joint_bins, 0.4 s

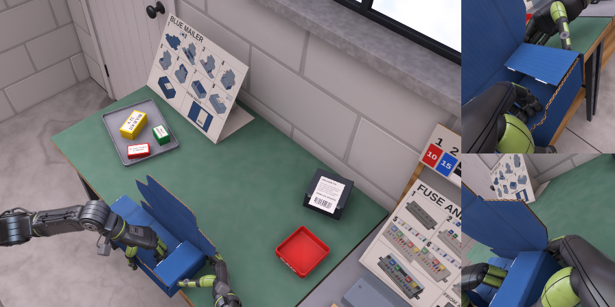R joints 25 21 -11 81 89 -72 15, 502 -96 915, -35 88 -32, 94 33 -13, 96, tips 14 -10 124, 22 104 125, 4 105 125, -13 105 122, -28 101 104. L joints 28 22 -40 113 38 -79 27, 426 14 870, -15 -22 -96, -87 50 2, 53, tips 16 -9 124, 21 -78 125, 4 -77 124, -11 -70 120, -28 -76 109. Torso joints 434. Base. Camera 236 -542 2012, 43 47 -77, 74 -67 0

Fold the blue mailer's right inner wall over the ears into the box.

127 132 123 135 125 134 145 255 128 128 128 128 128 128 129 127 128 128 128 128 128 128 128 128 128 128 128 128 128 128 140 128 128 128 128 128 128 128 128 128 128 128 128 128 128 128 128 128 128 128
